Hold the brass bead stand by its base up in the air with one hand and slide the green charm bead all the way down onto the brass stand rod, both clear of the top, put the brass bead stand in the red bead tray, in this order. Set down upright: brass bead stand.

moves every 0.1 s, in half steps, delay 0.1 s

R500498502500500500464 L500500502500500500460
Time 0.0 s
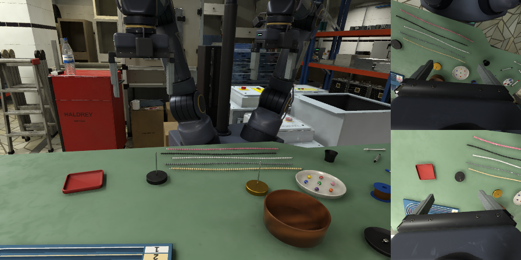C521 R471529383500600500594500535110e470475461 L556523420500600500594500535110e600474484

R513502501504506499500 L505506497500492500460
R529510500509518496500 L513518485500478500460
R543516499515526493500 L519528475500468500500
R551518498519532492500 L521534471500462498500
R554518497519532492500 L522534471500460498460
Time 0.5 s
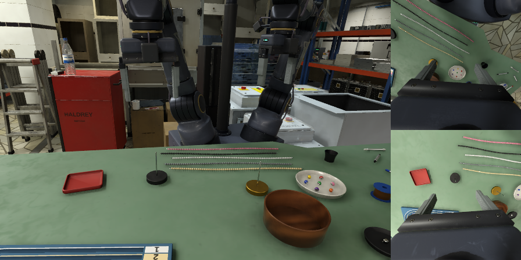C521 R477532383504600507597495522090e469476457 L558527417500600500586500550087e600474483

R553516497519532492500 L522534471498460500460
R551516498518532490500 L522532471498462500460
R553518497518532490500 L521534471498462498464
R552518495519532492500 L522534471500460498500
R554518495519532492500 L522534471500460500500
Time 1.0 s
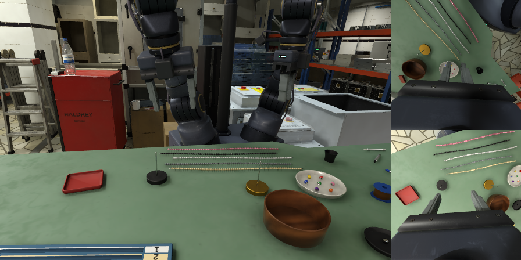C521 R492537381516596523598486489074e466479444 L564537408501600500561499579015e598475478

R554518495518532490500 L522534471500460500500
R552520495518532490500 L521532471498462498500
R552520495519532492500 L521532471498460498500
R554522495519532492500 L522534471498460498500
R552522495519532492500 L522534471500462500500
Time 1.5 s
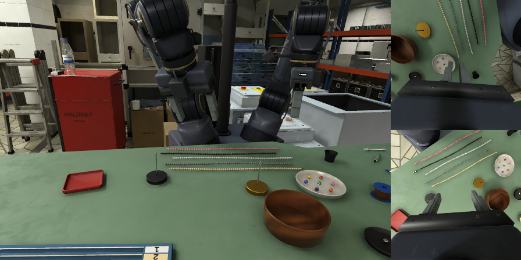C521 R505542379530590532591484461074e465482436 L569546400502600500532499595015e596476473

R552522495516532490500 L523534473500462500500
R554524495516532490500 L521536471498462500500
R554524495519532492500 L521536473498462498500
R552526493519532492500 L521536473500462498500
R551526491519532492500 L522538471500460498500
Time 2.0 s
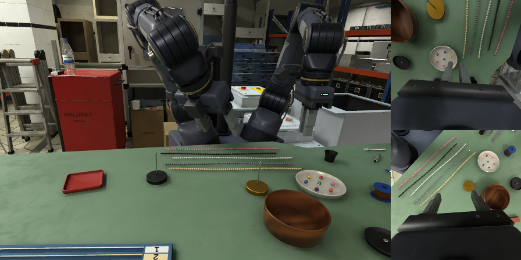C521 R518549377546582535574487434074e465485430 L575555392503600501497499600015e594479466

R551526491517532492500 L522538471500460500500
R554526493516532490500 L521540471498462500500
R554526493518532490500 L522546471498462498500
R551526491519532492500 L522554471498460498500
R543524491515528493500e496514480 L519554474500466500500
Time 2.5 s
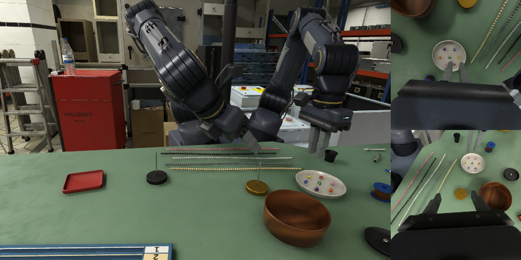C521 R533557374563571532549496413074e466488423 L581568383503600502459500591015e590484456

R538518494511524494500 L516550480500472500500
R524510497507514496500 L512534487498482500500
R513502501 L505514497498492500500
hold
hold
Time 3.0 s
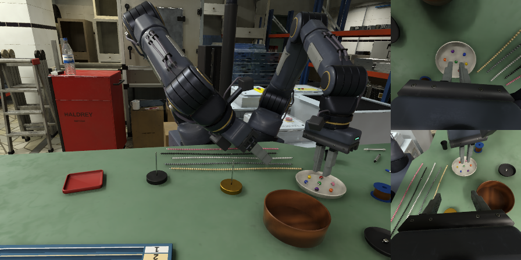C521 R538560373568567529539500408074e466490420 L583576380503600502447500585015e589487451

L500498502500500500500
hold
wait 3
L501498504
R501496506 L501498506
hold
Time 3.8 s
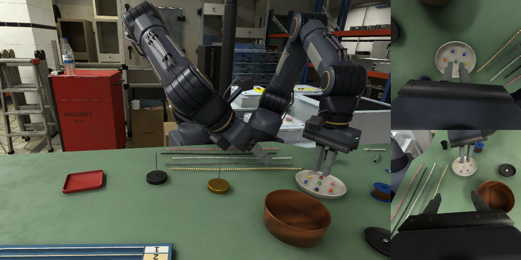C521 R538560373568567529539500408074e466490420 L583576380503600502447500585015e589487451

hold
hold
R484500501500502500500 L500498502
R464500503
R440498505
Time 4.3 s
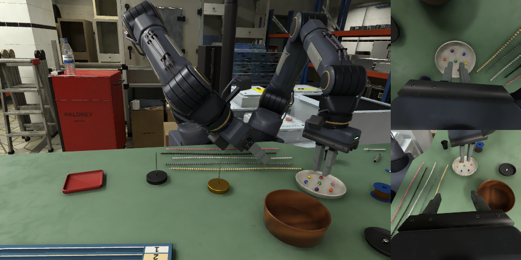C521 R535560373569567529538500408074e465489422 L583576380503600502447500585015e589487451

R423498504
R421500502
R425500503
R444500504500500500500
R462500504
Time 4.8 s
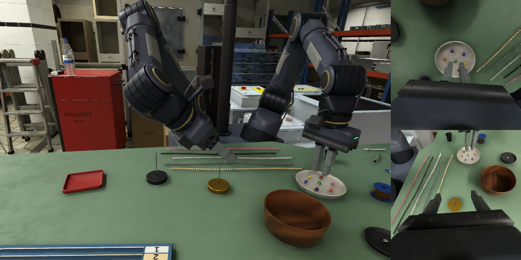C521 R517560373569567528538500407074e462488426 L583576380503600502447500585015e589487451

R482498504500500500500
hold
R500498502
hold
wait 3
R505520505 L503510504500498500500
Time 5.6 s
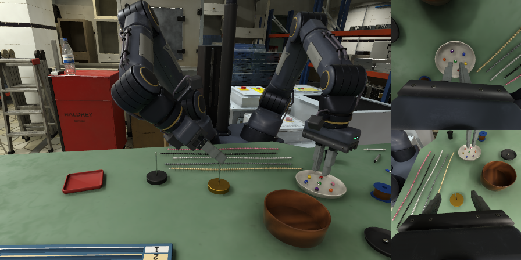C521 R514560373569567528538500407074e461488427 L583576380503600502447500585015e589487451

R509542506 L503520504
R514564509 L504528501500496500500
R517574511 L502530502
R517570511 L503526504
R514558509 L501520504
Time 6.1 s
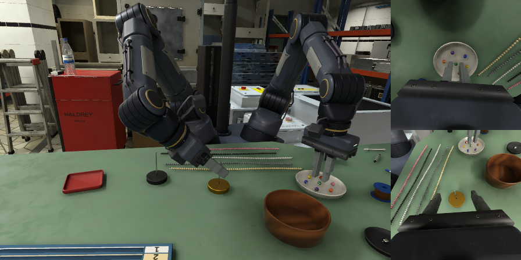C521 R517574375569567528538500407074e460492421 L584582380503600502445500583015e588488449

R514546509 L500512502
R512536508 L500510502
R509522504e493514487 L502508502
R505512505 L503506504
R503504504
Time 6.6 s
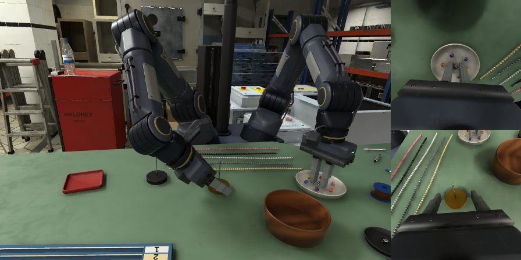C521 R519584376569567528538500407074e459495417 L584585380503600502445500583015e588489448

hold
hold
R500498502500500500472 L500500502500500498492
hold
hold
hold
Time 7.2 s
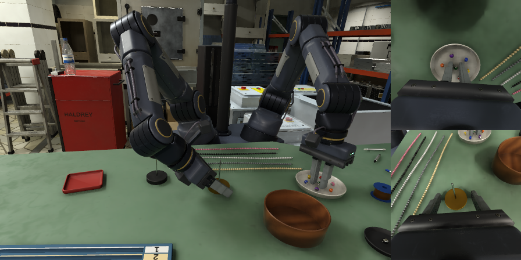C521 R519584376569567528538500407073e459496417 L584585380504600502445500583009e588489448

hold
L500498502500500502497
hold
hold
hold
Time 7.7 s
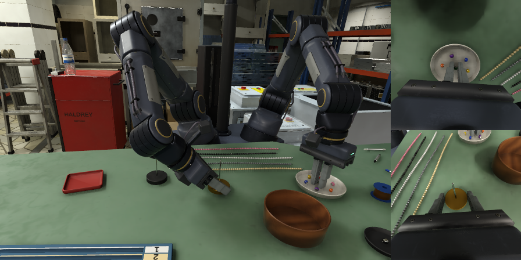C521 R519584376569567528538500407055e459496417 L584585380503600502445500583009e588489448

R501478504 L503472504
R503456504 L496444503498500500500
R503428504500500498500 L474424501492502510500
R500412502501502496500 L447422501488504523500
R492400500502506489500 L426428499484506532500
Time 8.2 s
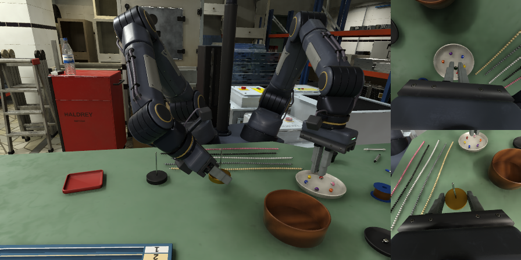C521 R519572376570566528537500407055e460490423 L578572380496600498446500584009e590485454

R484404499505510483500 L418438499483506534500
R473428498508514478500 L414444500483508534500
R466456495507516474500 L414446498483508536500
R467474497507514474500 L414444498481508537500
R471484498506512480500 L414442500481506537500
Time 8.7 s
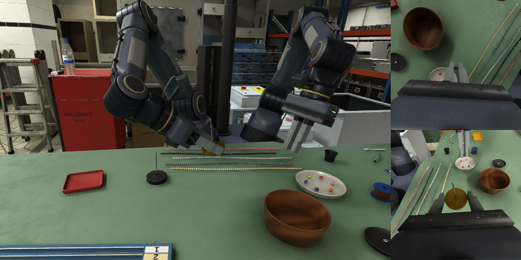C521 R512556375584550522526499403055e458488430 L556557378465592484452498588009e595481461

R484490501504506489500 L415442502481506537500
L416442499481508537500
R502498502 L416440499481508537500
L418442501483506536500
L417442503481506537500
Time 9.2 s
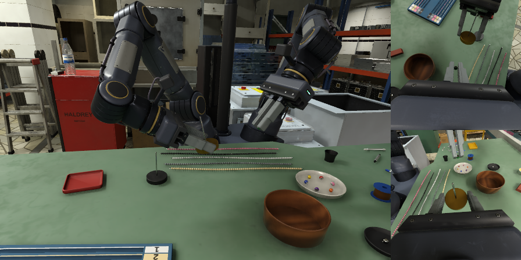C521 R510555375587546521524500403055e457488430 L534542378437573473458498591009e599480464

L418442501481508537500
L416448499481508537500
L415458493481508537500
L420478490483506534500
L429494484484506530500
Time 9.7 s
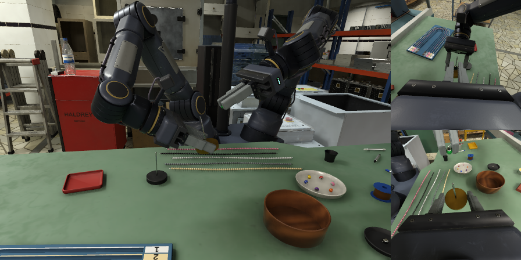C521 R510555375587546521523499403055e457488430 L514531376418547468464501593009e601482461

L439506484487506525500
L450508486490504520500
L474506493495502513500
hold
hold
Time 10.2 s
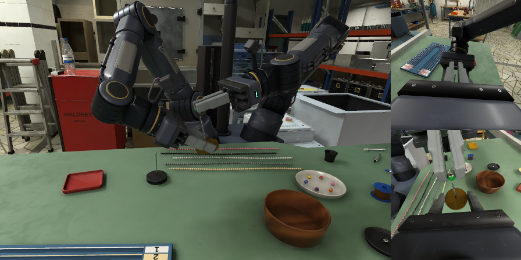C521 R510555375587546521524500403055e457488430 L501533372410529468467503594009e604491447

hold
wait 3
L503502504
L503506505
L505510505
L505508505
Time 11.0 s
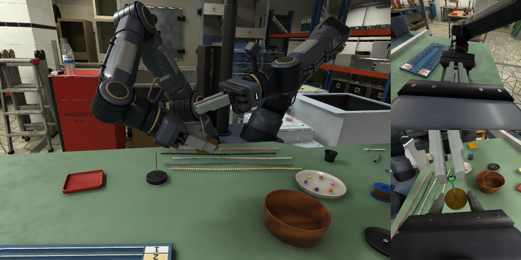C521 R510555375587546521524500403055e457488430 L502534373410529468467503594009e605492447

L505504503
hold
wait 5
L503502504
L503504504
L503506504
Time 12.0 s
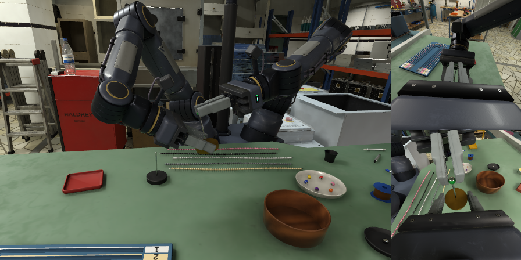C521 R510555375587546521524500403055e457488430 L502535373410529468467503594009e606493446

L503506504
L503508505
L505510505
L505514505
L507518505
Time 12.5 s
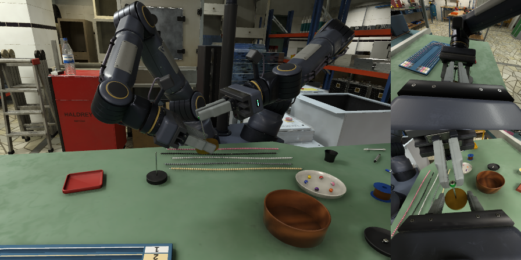C521 R510555375587546521524499403055e457488430 L503538373410529468467503594009e607494445

L509526504
L509532504
L511538504
L511538506e526530478
L511536506
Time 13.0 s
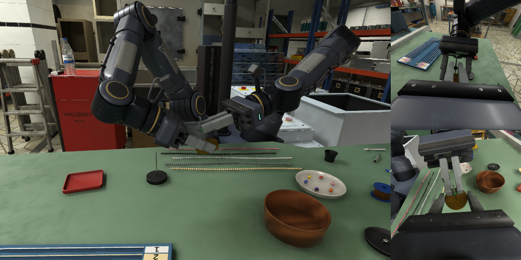C521 R510555375587546521524500403055e457488430 L505547373410529468467503594009e612500441

L511534506
L507526505
L505512503
hold
hold
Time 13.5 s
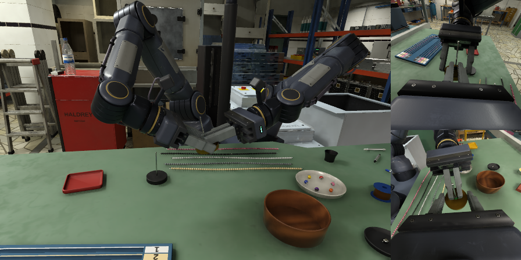C521 R510555375587546521524499403055e457488430 L507553374410529468467503594009e615504438

hold
L501498504500500500505
hold
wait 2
L509494504
L524488509
